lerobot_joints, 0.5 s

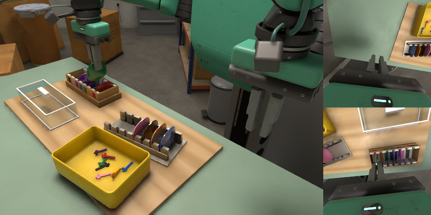R joints 105 40 -91 112 -75 91 -121, 513 -140 986, 0 4 -100, 22 -97 -4, 4. L joints 121 69 -98 123 111 -102 66, 435 335 1037, -1 1 -100, 20 -98 -1, 12. Torso joints 524. Camera 732 488 1267, -48 -68 -56, -82 58 0
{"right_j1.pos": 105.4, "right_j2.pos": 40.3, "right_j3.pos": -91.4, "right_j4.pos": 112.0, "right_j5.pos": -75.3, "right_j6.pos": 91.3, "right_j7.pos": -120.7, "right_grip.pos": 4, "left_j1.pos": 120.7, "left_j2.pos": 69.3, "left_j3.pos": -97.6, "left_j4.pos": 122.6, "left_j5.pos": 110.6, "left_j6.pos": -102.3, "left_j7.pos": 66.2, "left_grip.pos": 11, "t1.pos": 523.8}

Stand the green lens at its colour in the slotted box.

{"right_j1.pos": 105.1, "right_j2.pos": 45.7, "right_j3.pos": -91.1, "right_j4.pos": 113.4, "right_j5.pos": -75.7, "right_j6.pos": 92.4, "right_j7.pos": -122.6, "right_grip.pos": 0, "left_j1.pos": 120.7, "left_j2.pos": 69.2, "left_j3.pos": -97.6, "left_j4.pos": 122.5, "left_j5.pos": 110.6, "left_j6.pos": -102.4, "left_j7.pos": 66.2, "left_grip.pos": 11, "t1.pos": 523.9}
